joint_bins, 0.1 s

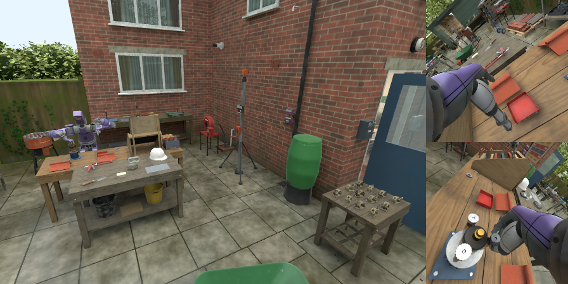R joints 130 45 -87 88 115 -67 -35, 562 -115 975, 0 0 -100, 25 97 0, 18, tips 16 29 124, 24 62 126, 6 63 125, -10 42 56. L joints 135 64 -66 114 81 -96 48, 499 253 1097, 0 0 -100, -100 0 0, 72, tips 15 12 123, 15 -106 124, 6 -44 74, -10 -40 66. Torso joints 332. Base. Camera 4046 598 2097, -86 39 -34, 41 91 1

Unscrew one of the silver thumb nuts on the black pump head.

125 111 134 99 137 95 83 11 128 122 130 128 131 129 128 131 129 128 128 129 128 128 128 128 128 128 128 191 128 128 128 128 128 128 128 128 128 128 128 128 128 128 128 128
